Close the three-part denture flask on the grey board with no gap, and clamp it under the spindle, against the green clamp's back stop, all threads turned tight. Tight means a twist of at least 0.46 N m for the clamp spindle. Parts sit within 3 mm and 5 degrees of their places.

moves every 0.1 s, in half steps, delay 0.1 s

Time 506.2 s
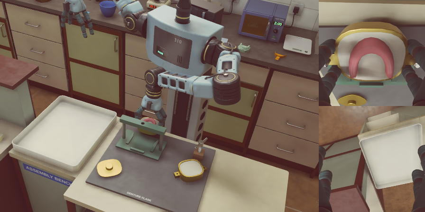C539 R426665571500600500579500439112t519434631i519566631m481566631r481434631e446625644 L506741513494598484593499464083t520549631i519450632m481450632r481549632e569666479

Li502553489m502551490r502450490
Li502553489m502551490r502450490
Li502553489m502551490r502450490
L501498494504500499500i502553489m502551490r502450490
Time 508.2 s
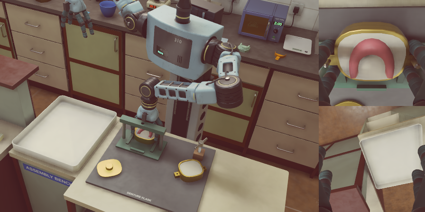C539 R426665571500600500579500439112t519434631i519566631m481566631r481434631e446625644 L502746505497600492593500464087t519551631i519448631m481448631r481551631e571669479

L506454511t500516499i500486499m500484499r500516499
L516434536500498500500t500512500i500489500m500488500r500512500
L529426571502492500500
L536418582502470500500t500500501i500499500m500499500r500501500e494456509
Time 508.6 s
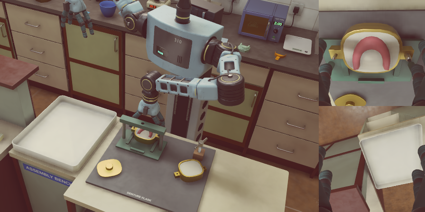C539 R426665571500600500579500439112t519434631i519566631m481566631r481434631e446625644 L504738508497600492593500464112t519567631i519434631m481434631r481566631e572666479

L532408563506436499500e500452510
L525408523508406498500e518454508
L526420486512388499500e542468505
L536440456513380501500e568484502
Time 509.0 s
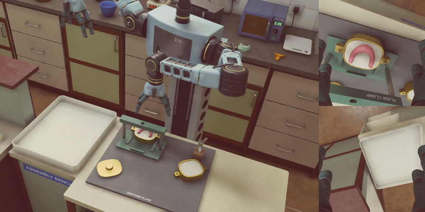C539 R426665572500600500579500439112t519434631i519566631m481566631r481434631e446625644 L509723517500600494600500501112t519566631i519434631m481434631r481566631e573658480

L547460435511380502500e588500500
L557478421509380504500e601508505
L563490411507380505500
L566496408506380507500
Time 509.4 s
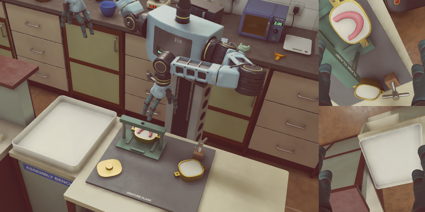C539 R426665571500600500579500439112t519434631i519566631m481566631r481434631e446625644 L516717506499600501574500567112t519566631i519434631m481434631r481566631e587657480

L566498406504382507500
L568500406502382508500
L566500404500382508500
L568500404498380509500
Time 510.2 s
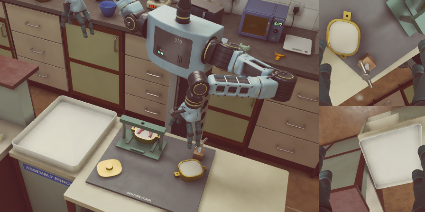C539 R427664571500600500579500439112t519434631i519566631m481566631r481434631e446625644 L538717473489599494445499583112t519566631i519434631m481434631r481566631e618667490

L544536436489382504500
L531556455488380502500
L520576471490380500500
L509586484490388500500
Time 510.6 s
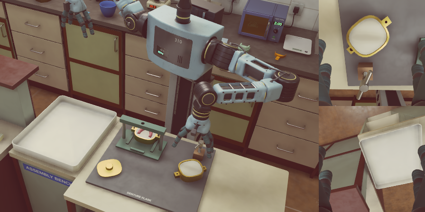C539 R427664571500600500579500439112t519434631i519566631m481566631r481434631e446625644 L546724463495598483404499527112t519566631i519434631m481434631r481566631e622670493

L503584493490404500500
L500564500492430500500
L500536502
hold
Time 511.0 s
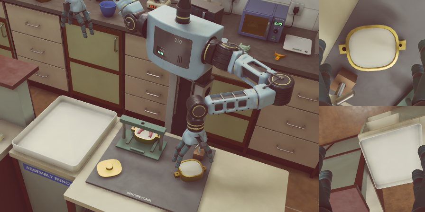C539 R426665571500600500579500439112t519434631i519566631m481566631r481434631e446625644 L547737461506598479404500474112t519566631i519434631m481434631r481566631e618671489

hold
hold
hold
L498516502500498498500
L497534503
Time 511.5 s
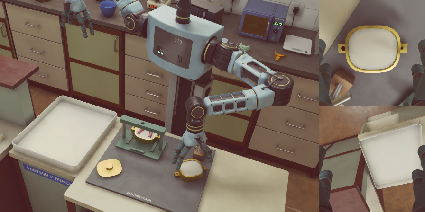C539 R427664571500600500579500439112t519434631i519566631m481566631r481434631e446625644 L547738461506597478404500471112t519566631i519434631m481434631r481566631e617671489

L498546502e481502490
L498548502500498500500e488500492
L500542502
L500534502
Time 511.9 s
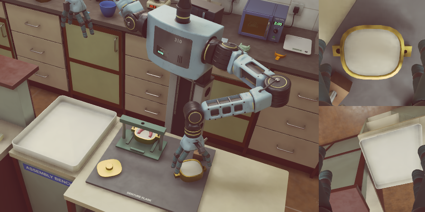C539 R426664571500600500579500439112t519434631i519566631m481566631r481434631e446625644 L546745461508597479405501470112t519566631i519434631m481434631r481566631e615672487

L502520502
hold
hold
hold
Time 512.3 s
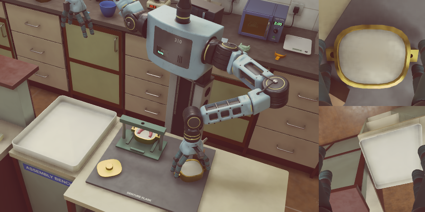C539 R426664571500600500579500439112t519434631i519566631m481566631r481434631e446625644 L546749461508597479405501469112t519566631i519434631m481434631r481566631e614672487

Lt499494500i500506500m500506500r500494500
Lt499488500i500512500m500512500r500488500
L500500500i500512500
Lt500490499i500511499m500511499r500490499
Lt500490499i500511499m500511499r500490499
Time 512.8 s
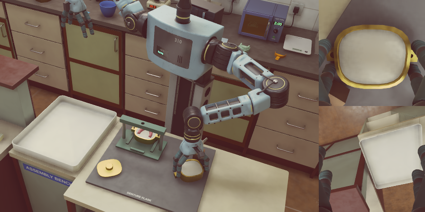C539 R426665571500600500579500439112t519434631i519566631m481566631r481434631e446625644 L546749461507597479405501469100t518558632i519442632m481441632r481558632e614672487

Lt500496500i500501500m500503500r500498500
Lt500489502i500519502m500518502r500482502
Lt500476500i500540497m500539498r500462498
Lt500465497i500555489m500553490r500447490
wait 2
Lm500552489
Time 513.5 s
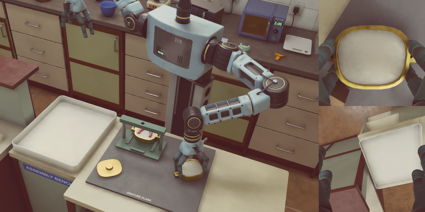C539 R427665571500600500579500439112t519434631i519566631m481566631r481434631e446625644 L546749461507597479405501469083t519549631i519450632m481450632r481549632e614672487

L500496502
L500482502
L501460504
L496422509498506500500
L491386516498510500500
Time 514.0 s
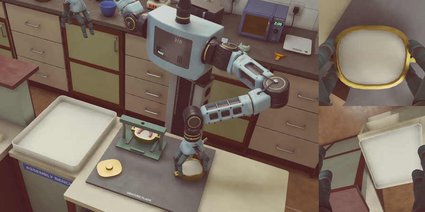C539 R427665571500600500579500439112t519434631i519566631m481566631r481434631e446625644 L546747461507597479405500469083t519549631i519450632m481450632r481549632e614672487

L481362528498520500500
L474354542500526500500
L459368566500532500500
L443390588500534500500e462452486
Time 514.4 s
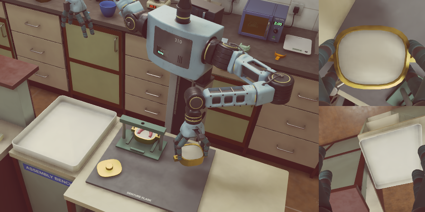C539 R427664571500600500579500439112t519434631i519566631m481566631r481434631e446625644 L544727464505597478402500478083t519549631i519450632m481450632r481549632e617668489

L429426609500534500500e440448478
L419456621500534498500e420446472
L415480630500532498500e402450470
L414494633502532500500e388452475
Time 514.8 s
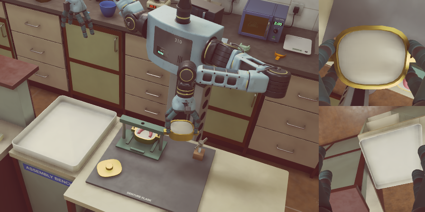C539 R427664571500600500579500439112t519434631i519566631m481566631r481434631e446625644 L533712481500597477400500498083t519549631i519450632m481450632r481549632e608661486

L414510633502532502500e377458481
L417528628502534502500e368470487
L426558616502534502500e371492490
L437584597502534502500e380512495
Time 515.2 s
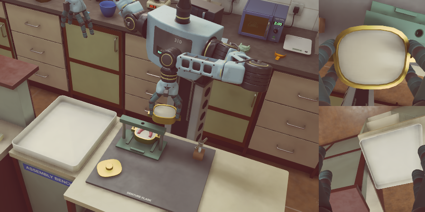C539 R426665571500600500579500439112t519434631i519566631m481566631r481434631e446625644 L518713502497597477401500517083t519549631i519450632m481450632r481549632e588653482

L446598554502528502500
L455592510502522502500
L462568467502514502500
L473542449
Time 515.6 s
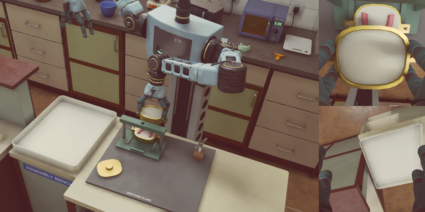C539 R426665571500600500579500439112t519434631i519566631m481566631r481434631e446625644 L507729513493597478406501533083t519549631i519450632m481450632r481549632e570657481

L483518457
L493506477
hold
hold
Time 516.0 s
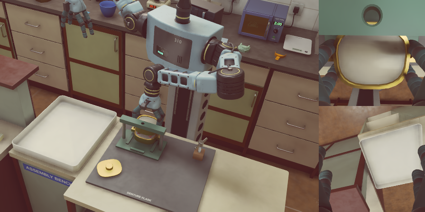C539 R426665571500600500579500439112t519434631i519566631m481566631r481434631e446625644 L503735506492598480407500536083t519549631i519450632m481450632r481549632e571660480

hold
hold
L502500498498500500500
L501504496
L502508498
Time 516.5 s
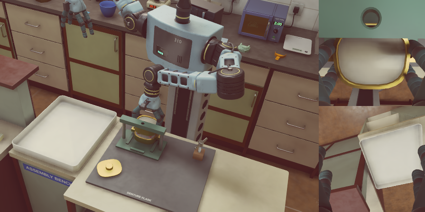C539 R426665571500600500579500439112t519434631i519566631m481566631r481434631e446625644 L503735506492597479407500536083t519549631i519450632m481450632r481549632e571660480

L502510500500500498500
L502510502
L502510502
L502510502
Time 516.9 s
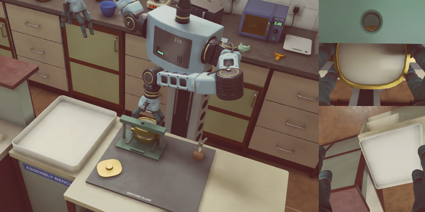C539 R426665571500600500579500439112t519434631i519566631m481566631r481434631e446625644 L503737505492597479407500536083t519549631i519450632m481450632r481549632e570661480

L502512502
L502510502
L502506502
hold
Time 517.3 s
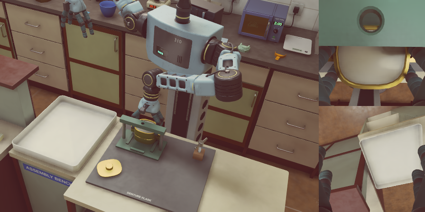C539 R426665571500600500579500439112t519434631i519566631m481566631r481434631e446625644 L503739505493597479407501536083t519549631i519450632m481450632r481549632e569663480

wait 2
L502502500t500483500i501528499m501527499r501473499
L502500500t500501500i500501500m500501500r500501500
L502496502t500502500i500498500m500498500r500502500
L502488502t500504500i500496500m500496500r500504500
L504464509t500508500i500492500m500491500r500508500
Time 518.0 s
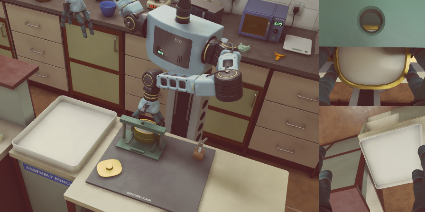C539 R426665571500600500579500439112t519434631i519566631m481566631r481434631e446625644 L503739505493597479407501536087t519552631i519448631m481448631r481552632e569663480

L508438521t500509500i500491500m500491500r500509500e506464507
L516420548500496500500t500506500i500494500m500494500r500506500
L519418561504492499500i500498500m500498500
L494424518506482499500
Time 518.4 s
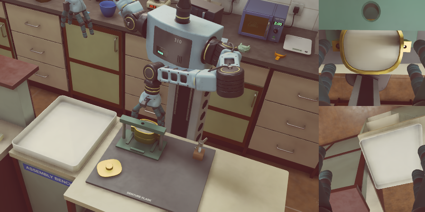C539 R426665571500600500579500439112t519434631i519566631m481566631r481434631e446625644 L504731508492597479407500536105t519561631i519439631m481440631r481560632e570658480

L459432453509472496500t500499500
L429448398512466498500
L418462374514464497500
L416480366512464499500
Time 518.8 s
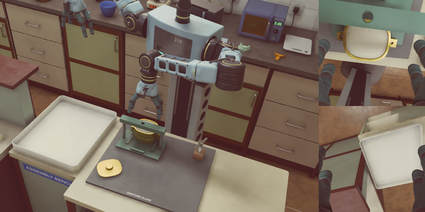C539 R426665572500600500579500439112t519434631i519566631m481566631r481434631e446625644 L499719505496598482403501522104t519560631i519440631m481439631r481561632e569654482

L416496366512462499500
L419520370511462502500
L422544375511460502500
L428574384511462504500
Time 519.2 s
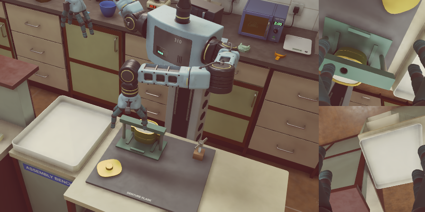C539 R426665571500600500579500439112t519434631i519566631m481566631r481434631e446625644 L484717483501600491400501501104t519560631i519440631m481439631r481561632e560658483

L435594397509462504500
L449598415507468505500
L462586435505474505500
L477556460501484504500
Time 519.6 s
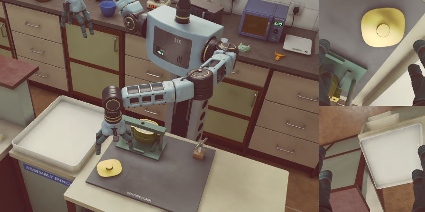C539 R426665571500600500579500439112t519434631i519566631m481566631r481434631e446625644 L472731465502600499402501479104t519560631i519440631m481439631r481561632e545669488

hold
L499510494
L504502499
hold
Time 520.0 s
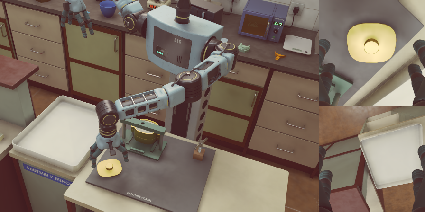C539 R426665571500600500579500439112t519434631i519566631m481566631r481434631e446625644 L469738460500600500404500472104t519560631i519440631m481439631r481561632e538675492

hold
L502506508t500495500i500505500m500505500r500496500
L499512516500498500500t500489500i500511500m500511500r500490500
L499518523t500489500i500511500m500511500r500490500
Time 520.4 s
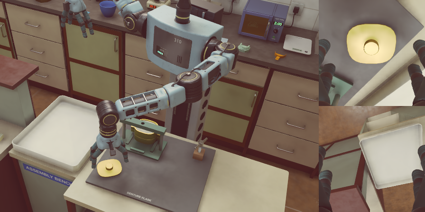C539 R426665571500600500579500439112t519434631i519566631m481566631r481434631e446625644 L469739460500600500404500472102t519559631i519440631m481440632r481560632e539675491

L497520525t500489499i500510499m500510499r500490499
L497520523t500489499i500510499m500510499r500490499
L499522523t500488500i500511500m500511500r500490500
L500522518t500487500i500512500m500512500r500489500
